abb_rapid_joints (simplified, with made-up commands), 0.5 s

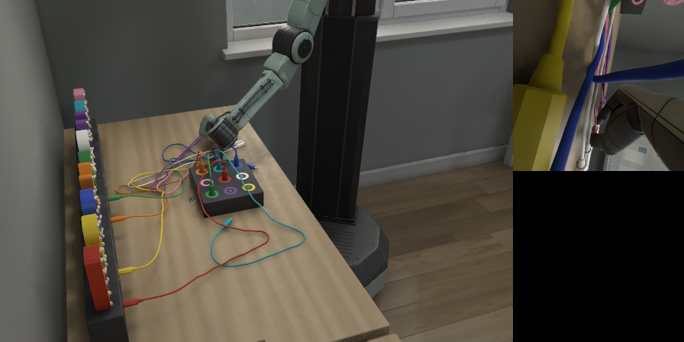R joints 33 22 39 -54 -105 63, 254 -319 13, -83 23 -51, -30 -95 5, 9, tips 17 37 148, 20 77 150, 8 53 89, -14 48 80. Torso joints 767. Base. Camera 1710 186 840, -82 -22 -53, -26 97 -1
MoveAbsJ [32.7,21.8,38.9,-54.0,-104.5,62.5], v10, fine, tool0;
g_MoveTo 9.1;
Set_thumb [17.4,36.6,148.3];
Set_index [20.5,77.1,150.2];
Set_middle [7.8,52.5,89.3];
Set_ring [-13.7,48.5,79.6];
Set_torso [766.7];
Set_base [0.0,0.0,0.0];

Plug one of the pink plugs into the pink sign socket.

MoveAbsJ [32.7,21.7,38.8,-53.9,-104.2,62.7], v10, fine, tool0;
g_MoveTo 0.0;
Set_thumb [19.5,42.5,148.5];
Set_index [21.5,68.5,149.8];
Set_middle [7.4,52.4,89.5];
Set_ring [-13.8,48.5,79.4];
